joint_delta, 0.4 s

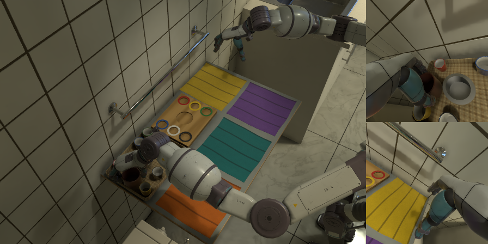R joints 85 37 -52 99 -141 84 -134, 833 -160 166, 0 0 -100, 100 0 0, 119, tips 21 -14 152, 30 130 154, 6 130 155. L joints 76 50 -41 70 34 -69 47, 885 582 59, 0 1 -100, -81 -58 0, 73, tips 21 -11 153, 30 -106 155, 6 -104 154. Torso joints 445. Base. Camera 310 1066 1278, 35 -52 -78, -85 -52 -2

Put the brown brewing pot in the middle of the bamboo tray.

L500500500500500500500495t500501500i500508500m500506500 B500500500
